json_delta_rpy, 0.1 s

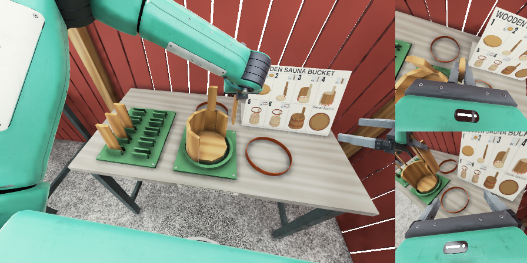R 495 -389 1064, 64 55 -54, 64 -77 -1, 110. L 640 -61 1063, 70 1 -71, 7 -100 5, 13. Base. Camera 130 10 1390, 66 10 -74, 15 -99 0

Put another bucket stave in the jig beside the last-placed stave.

{"left": {"position": {"x": -12.7, "y": 0.6, "z": -10.7}, "rotation": {"roll": -0.2, "pitch": -0.1, "yaw": 3.0}, "grip": 0.00}}
